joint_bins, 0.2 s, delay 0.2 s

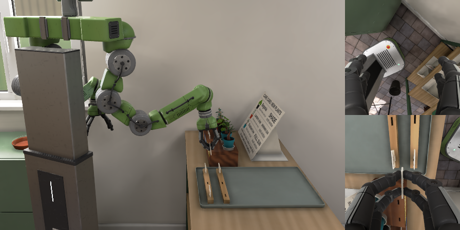R joints 49 -21 57 80 125 137 -37, 333 -503 143, 7 -14 -99, -42 89 -16, 0, tips 18 -7 146, 18 6 146, -18 6 146, -18 -7 145. L joints -10 -44 61 95 122 146 -77, 340 150 117, 0 0 -100, 87 -49 0, 126, tips 18 74 147, 18 -74 147, -18 -74 147, -18 74 147. Torso joints 774. Base. Camera -1125 -1023 797, 85 42 -31, 44 -90 -1

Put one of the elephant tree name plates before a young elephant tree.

107 150 120 114 125 130 147 0 128 128 128 128 128 128 128 128 128 128 128 128 128 128 128 128 128 128 128 255 128 128 128 128 128 128 128 128 128 128 128 128 128 128 128 128
